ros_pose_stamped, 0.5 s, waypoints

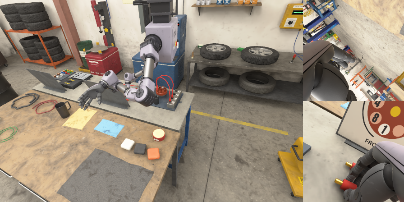R 411 -71 16, -17 9 -98, 18 98 6, 11, tips 15 33 124, 21 59 125, 5 59 125, -11 40 60, -27 38 55. L 319 585 446, -25 95 -18, -93 -19 30, 96, tips 15 12 123, 26 -105 124, 5 -106 125, -16 -106 122, -40 -102 103. Base. Camera -267 1183 1019, 26 -75 -61, -96 -27 -8
right_pose: {position: {x: 0.4107, y: -0.0706, z: 0.0157}, orientation: {x: -0.087, y: -0.991, z: -0.036, w: 0.091}}
right_gripper: {position: 0.0114}
right_thumb: {thumb_x: 0.0148, thumb_y: 0.0325, thumb_z: 0.1242}
right_index: {index_x: 0.0215, index_y: 0.0587, index_z: 0.1254}
right_middle: {middle_x: 0.0050, middle_y: 0.0592, middle_z: 0.1249}
right_ring: {ring_x: -0.0115, ring_y: 0.0405, ring_z: 0.0595}
right_little: {little_x: -0.0271, little_y: 0.0375, little_z: 0.0546}
left_pose: {position: {x: 0.3188, y: 0.5851, z: 0.4457}, orientation: {x: -0.528, y: 0.557, z: 0.563, w: 0.307}}
left_gripper: {position: 0.0960}
left_thumb: {thumb_x: 0.0150, thumb_y: 0.0120, thumb_z: 0.1231}
left_index: {index_x: 0.0259, index_y: -0.1054, index_z: 0.1244}
left_middle: {middle_x: 0.0050, middle_y: -0.1062, middle_z: 0.1253}
left_ring: {ring_x: -0.0161, ring_y: -0.1064, ring_z: 0.1217}
left_little: {little_x: -0.0397, little_y: -0.1020, little_z: 0.1032}
base: {forward: 0.0000, left: 0.0000, turn_left: 0.000}

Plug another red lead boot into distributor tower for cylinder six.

right_pose: {position: {x: 0.4072, y: -0.0768, z: 0.0457}, orientation: {x: -0.084, y: -0.992, z: -0.033, w: 0.090}}
right_gripper: {position: 0.0004}
right_thumb: {thumb_x: 0.0182, thumb_y: 0.0586, thumb_z: 0.1136}
right_index: {index_x: 0.0205, index_y: 0.0432, index_z: 0.1193}
right_middle: {middle_x: 0.0050, middle_y: 0.0462, middle_z: 0.1187}
right_ring: {ring_x: -0.0115, ring_y: 0.0419, ring_z: 0.0563}
right_little: {little_x: -0.0272, little_y: 0.0389, little_z: 0.0521}
left_pose: {position: {x: 0.3181, y: 0.5851, z: 0.4454}, orientation: {x: -0.527, y: 0.557, z: 0.563, w: 0.307}}
base: {forward: -0.0005, left: 0.0002, turn_left: 0.000}
